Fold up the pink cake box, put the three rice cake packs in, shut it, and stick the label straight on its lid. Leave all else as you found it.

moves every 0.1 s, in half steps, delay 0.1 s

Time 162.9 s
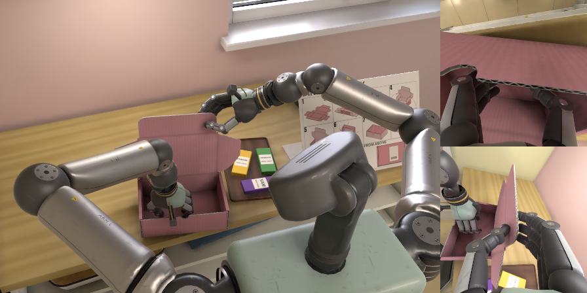C543 R497699494415551512485453587009t500486645i523513648m500512646r477509647e628682469 L471761466505596529402510486048t500533644i523468646m500467647r477467647e420666396

R505530467579504511500m500495500e539548486 Le505510512
R504534474573504508500i500494498m500495500e530554487
R502538480567506506500i500493498m500495500e521564489 Lt500506501
R499544486563508505500t500506498i500486495m500496498r500496498 Li500487502
R499544492557508505500t500515493i500477492m500491495r500491495 Lt500506501
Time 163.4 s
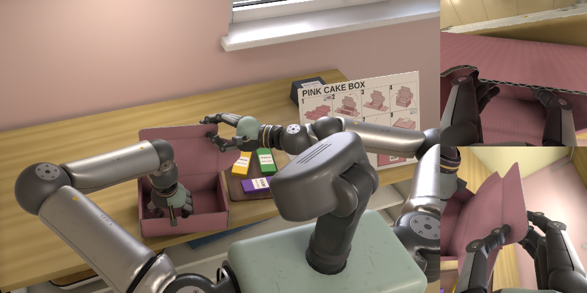C543 R499702486412521542495407536005t500486644i523525650m500509648r477505647e638695465 L471761466505596529401509485049t500534645i523468647m500467647r477467647e420665397

R500544497554510505500t500522488i500472489m500485492r500487493
R500542500553512507500t500518491i500474491m500483492r500490495 Lt500507501i500486502
R501544501557512508500i500479493m500483492r500491496
R500546503561514509500i500485495r500488494 Lt500508501
R500546506564514512500i500488496r500485492e459580477
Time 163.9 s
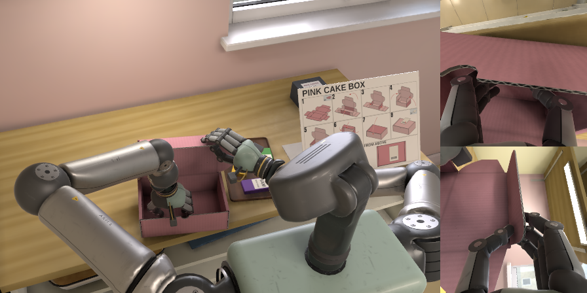C543 R498709484415488552504401485000t500493642i523514646m500508646r477502646e635719460 L471761466505596529401509485048t500533645i523468646m500467647r477467647e420665397

R501546508566512516500t500516491i500491497r500483490e456566480
R499542510559510515500i500493498r500481489e458552484 Lt500509501
R501538508549510511500i500494498e462540488
R502530507532506507500i500496499r500479487 Li500486502
R502524504r500478487 Lt500510501
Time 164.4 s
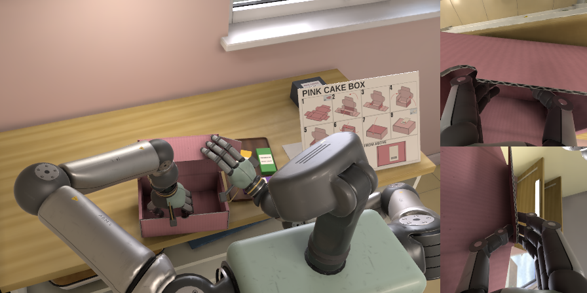C543 R498715486424450542512426434000t500493642i523510645m500508646r477505647e624734456 L471761466505596529401509486048t500533645i523467646m500467647r477467647e420665397

Rt500515491i500497500m500484492
Rr500477486
hold
Rr500476486 Lt500510502
Rr500476485 Lt500511502i500485503
Ri500498500
Rt500514492r500480489
R503516500490500496500t500507497i500499500m500492497r500488494 Lt500511501
R503510497476498494500t500499500i500500499m500499500r500499500
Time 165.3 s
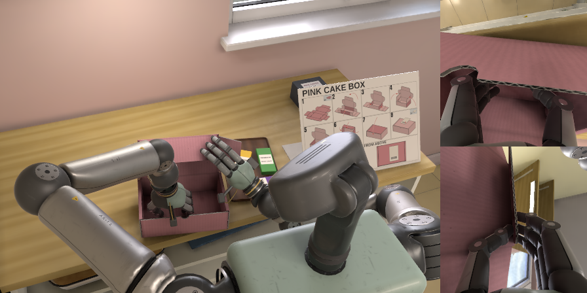C543 R498715486425447540513430430000t500493642i523511646m500508646r477506647e623735456 L471761466505596529401509486049t500534645i523468646m500467647r477467647e420665397

R502502494457496488500i500501500m500501500r500501500
R502492491441494485500
R501482490432492483500t500499500i500501500m500499499e536448516 Li500484502
R498476496430488483500t500498500i500501499m500499498r500498498e537424525
R497478503434490487500t500494501i500505500m500504499r500502498e536414526
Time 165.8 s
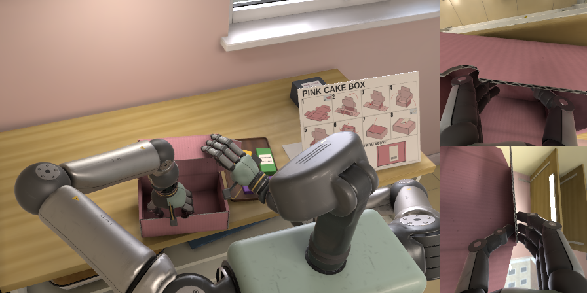C543 R499713484419475553506407465002t500492642i523513646m500511647r477510649e631728458 L471761466505596529401509486050t500535645i523468646m500467647r477467647e420665397

R498482509445492489500t500488502i500509500m500510499r500511498e527412524 Lt500509501i500483502
R496482510450492490500t500485502i500511501m500514499r500513497
R497478513448492492500t500484501i500512500m500514499r500517498
R498476514446490492500t500484501i500512500m500512500r500514500 Lt500508501
R501474511447490490500t500485500i500513500m500510501r500513501e498420514 Li500483502
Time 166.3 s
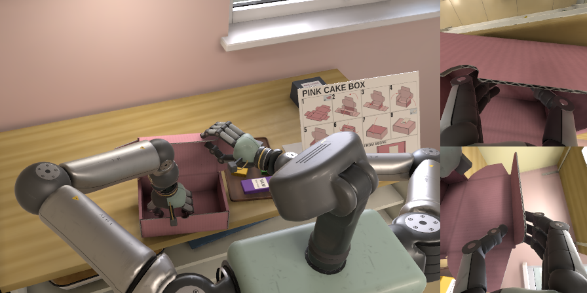C543 R498708486414510550498401517028t500478644i523524647m500524646r477522645e637706464 L471761466505596529401509486050t500535645i523468646m500467647r477467647e420665397

R513474501460494494500t500486500i500513500m500510501r500511501e506440505
R529472488474496496500i500509500m500508500e524458494 Li500482502
R547474477483496498500i500504500m500505500e543468482
R558474479484498500500i500501500 Lt500508502
R560484489480500496500t500499500i500499500
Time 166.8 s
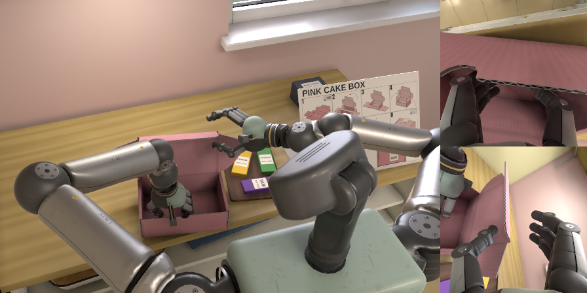C543 R504701485412528539492412547058t500461645i523539646m500537646r477537646e642691463 L471761466505596529401509486050t500534645i523467646m500467647r477467647e420665397

R557494502471502493500r500501500
R555512519450510490500 Lt500507501
R554524532431518487500
R549530538423522488500
R544534541423524488500e489484506 Li500484503
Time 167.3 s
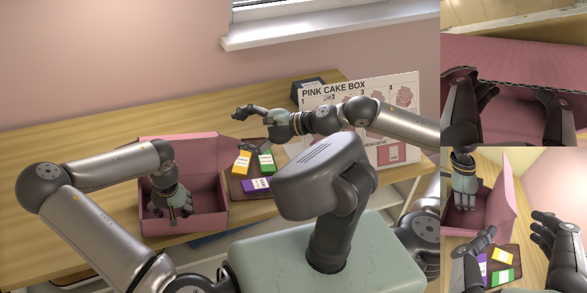C543 R521702487417547530492437578059t500461645i523538647m500537646r477538646e652685457 L471761466504596529401508486050t500535645i523466646m500467647r477467647e420665397

R534536540434520490500e484490510 Lt500507501
R525534535448516492500
R519536536454514491500e469522520 Lt500506501
R510544541468512493500e466534521
R500556551481508494500e467528522 Li500485502
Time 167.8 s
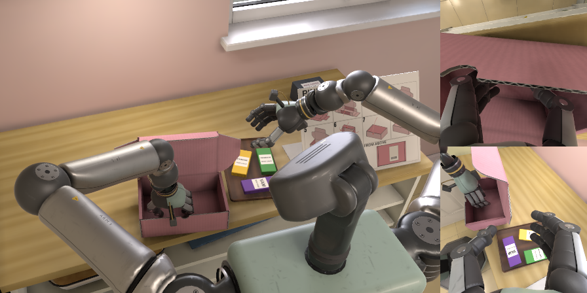C543 R531711497426566510506492599059t500461645i523538647m500537646r477538646e648685460 L471761466505596529401509486050t500535645i523466647m500467647r477467647e420665397

R490562563493506493500
R480564571
R480556562501502496500
R480544547 Lt500505501
R466522523502498504500
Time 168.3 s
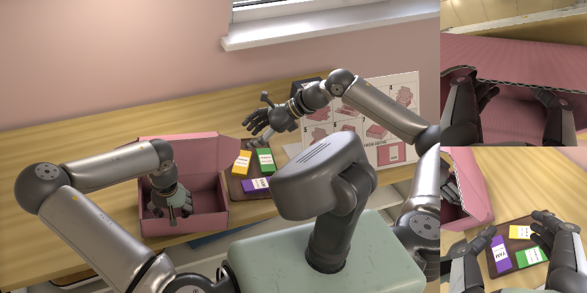C543 R528728514429570507510501599059t500461645i523538647m500537646r477538646e637691466 L471761466505596529401509486050t500535645i523466647m500467647r477467647e420665396

R454508504502494513500
R456502496504492517500
R467500489503488518500 Li500486502
R485496463500484518500
R502492438500482516500
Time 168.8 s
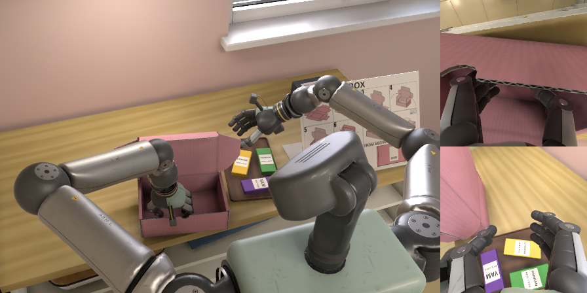C543 R518731516422562503503500600059t500461645i523538647m500537646r477538646e632696467 L471761466505596529401509486049t500534645i523466647m500467647r477467647e420665396

R507494426499482513500e538518481
R501498429499482513500e532510485 Li500487502
R490504435499482510500e515518489
R477506445498486509500e501518496
R463502457498492509500t500497501e486520504
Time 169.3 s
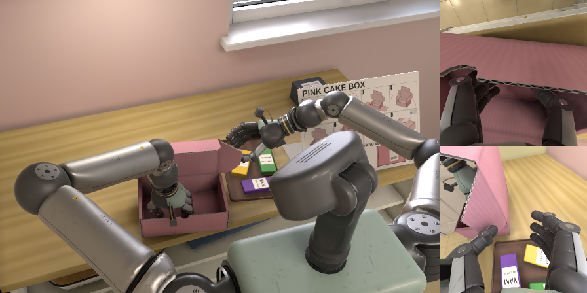C543 R518730498415552489487499599057t500463644i523538647m500537646r477538646e640701463 L471761466505596529401509486050t500534645i523466646m500467647r477467647e420665396

R453498472498496509500t500496501e476516509 Li500487503
R447494485e464512514
R447492496t500496501e459504517 Li500488503
R458492503t500496500 Lt500504501
R472494507
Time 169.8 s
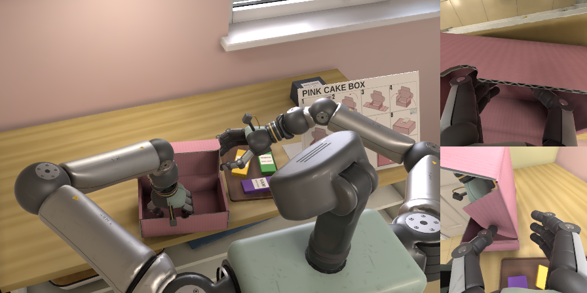C543 R506729492413547485483500598059t500461645i523538647m500537646r477538646e634704465 L471761466505596529401509486050t500535645i523466647m500467647r477467647e420665396

hold
hold
R497500500
hold
Rt500501500i500498500m500498500r500498500
R493498502t500505500i500495500m500495500r500495500
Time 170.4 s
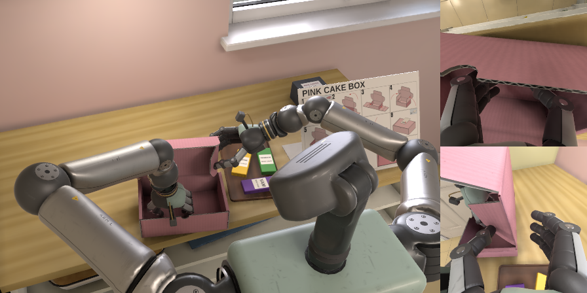C543 R503729493413547485483500599061t500459645i523538647m500537646r477538646e631704467 L471761466505596529401509486050t500535645i523466647m500467647r477467647e420665396

R489498504
R486500504t500505500i500495500m500495500r500495500 Li500489502
R483500504t500499500i500495500m500495500r500495500
R483500504i500495500m500495500r500495500
R486500504i500495500m500495500r500495500
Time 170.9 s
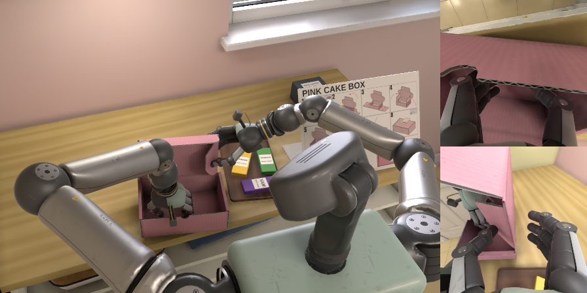C543 R501728493413547485483500599051t500463645i523533647m500532647r477532646e628704468 L471761466505596529401509486050t500535645i523466647m500467647r477467647e420665396

R486502501i500495500m500495500r500495500
R486502498i500495500m500495500r500495500 Lt500503501
R487502499i500495500m500495500r500495500
R490502502i500495500m500495500r500495500
R493502502i500495500m500495500r500495500
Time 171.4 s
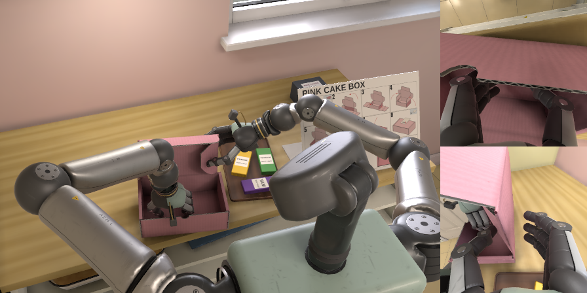C543 R498728494413547485483500598046t500461645i523525647m500524647r477525646e626704468 L471761466505596529401509486050t500534645i523466646m500467647r477467647e420665397

R493504502i500495500m500495500r500495500 Li500490503
R493504505i500495500m500495500r500495500
Ri500495500m500495500r500495500
R496502502i500495500m500495500r500495500
Ri500495500m500495500r500495500
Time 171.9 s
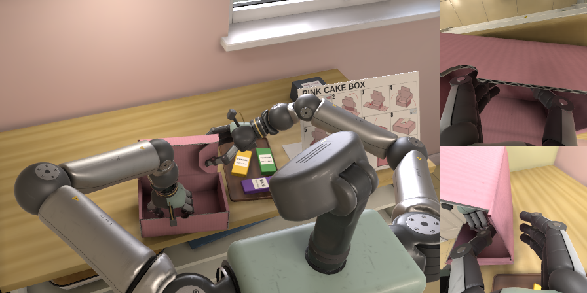C543 R497729495413547485483500599039t500461644i523518647m500517647r477518646e624704469 L471761466505596529401509486050t500534645i523466647m500467647r477467647e420665397

Ri500495500m500495500r500495500
Ri500495500m500495500r500495500 Li500490502
Ri500495500m500495500r500495500
Ri500495500m500495500r500495500 Li500491502
Ri500495500m500495500r500495500
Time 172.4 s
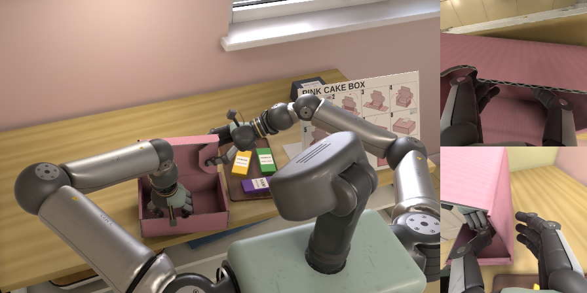C543 R497729495413547485483500599032t500460645i523511647m500510647r477511647e624704469 L471761466505596529401509486050t500534645i523466647m500467647r477467647e420665396

Ri500495500m500495500r500495500
Rt500503500i500499499m500499499r500499499
Rt500512499i500496498m500496498r500496498
Rt500523495i500492495m500492495r500492495
Rt500529492i500488494m500488494r500489494
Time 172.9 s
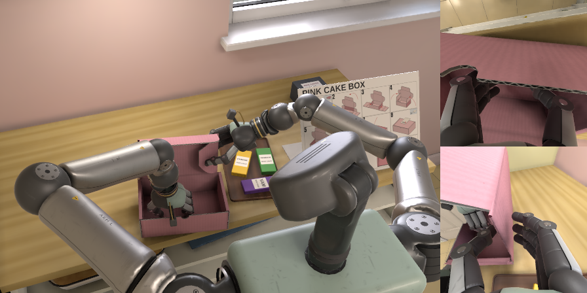C543 R497729495413547485483500599025t500463644i523506646m500505646r477505646e624704469 L471761466505596529401509486050t500534645i523466646m500467647r477467647e420665397

Rt500523493
Rt500520493i500487495m500487495r500488496 Li500492502
Rt500514496i500489497m500488497r500490498
Rt500510497i500491498m500490497r500492498 Li500493503
Rt500509497i500494498m500493497r500494498 Lt500506501i500491502m500498500r500498500
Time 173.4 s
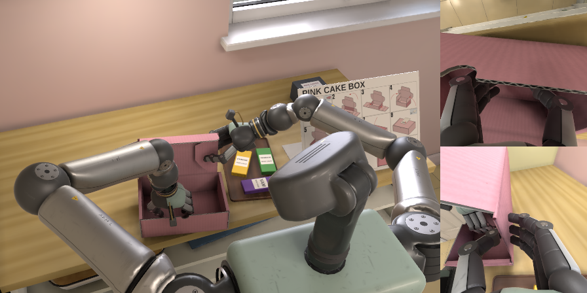C543 R496729495413547485483500599002t500478642i523498643m500498644r477497643e624704469 L471761466505596529401509486049t500534645i523466646m500467647r477467647e420665397

Rt500504499i500499499m500499499r500499499
Rt500501499i500502499m500502499r500501499
Rt500501499i500502499r500502499 Lt500506501
Rt500501499i500502499m500502499r500502499
Rt500500499i500502500m500502500r500502500 Lt500507501i500490502
Rt500498499i500504500m500503500r500503500
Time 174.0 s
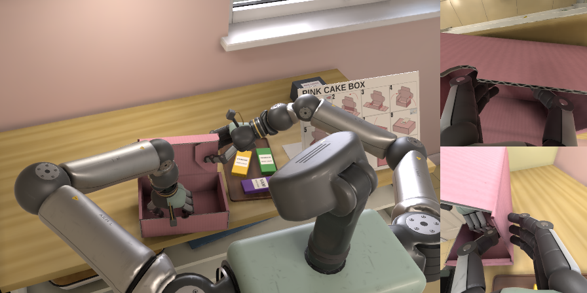C543 R497729495413547485483500599007t500475643i523500643m500499644r477499643e624704469 L471761466504596529401509486051t500535645i523466646m500466647r477466647e420665397

Rt500493500i500512501m500511501r500511501
Rt500486502i500522502m500518502r500518503 Lt500507501i500489503
R500500500t500481502i500523502m500524502r500525503
Rt500477501i500521502m500520502r500520502 Lt500507501i500488503
Rt500479500i500516501m500518501r500519501 Lt500507501
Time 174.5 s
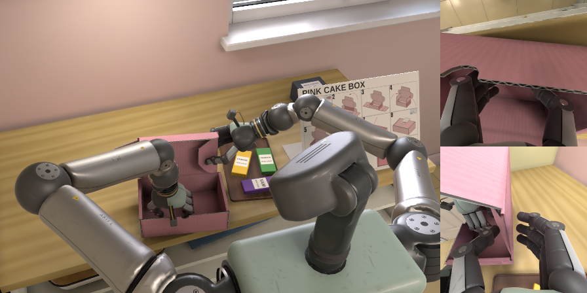C543 R497729495413547485483500599035t500464644i523519645m500516645r477515646e625704469 L471761466505596529401509486052t500535645i523467646m500466647r477466647e420665397

Rt500484500
Rt500490499m500507500 Li500487502
Rt500496500
Rt500499500m500502500 Lt500508501i500486502
Rt500503500
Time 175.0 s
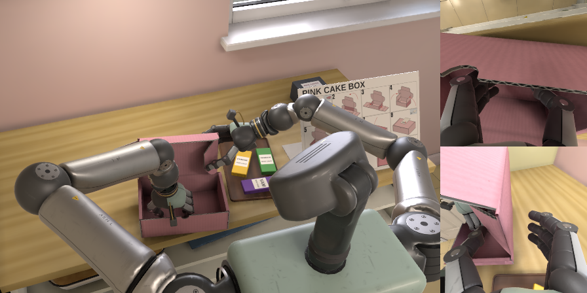C543 R497729495413547485483500599073t500443644i523534646m500533646r477534646e624704469 L471761466505596529401509486052t500535645i523467646m500466647r477466647e420665397

Rt500505500
Rt500507501
Rt500508501 Li500485502
Rt500508501
Rt500508500
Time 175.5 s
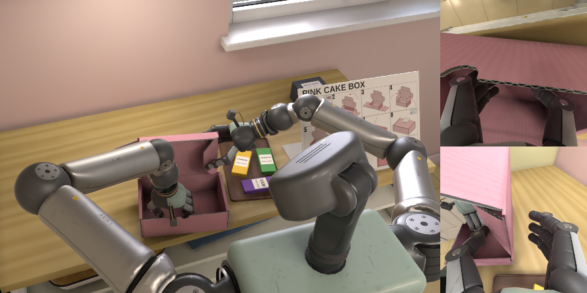C543 R497729495413547485483500599069t500448645i523534646m500534646r477534646e624704469 L471761466505596529401509486052t500535645i523467646m500466647r477466647e420665397

Rt500507500
Rt500507500 Li500484502
Lt500509501
hold
hold
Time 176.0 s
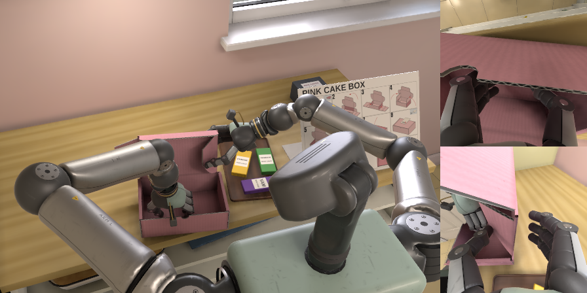C543 R497729495413547485483500599063t500454645i523534646m500534646r477534646e624704469 L471761466505596529401509486052t500535645i523466646m500466647r477466647e420665397

hold
Li500483502
hold
Rt500502500 Lt500510502
Rt500501500
Li500482502
hold
Lt500510501
Rt500500501
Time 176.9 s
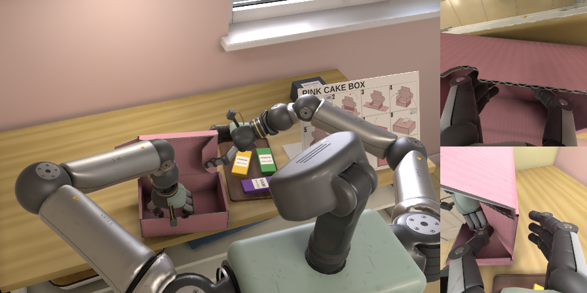C543 R497729495413547485483500599063t500454645i523534646m500534646r477534646e624704469 L471761466504596529401508486052t500535645i523466646m500466647r477466647e420665397

Li500482502
hold
hold
Rt500500499 Li500481502
hold
hold
Lt500511501
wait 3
Li500480502
hold
hold
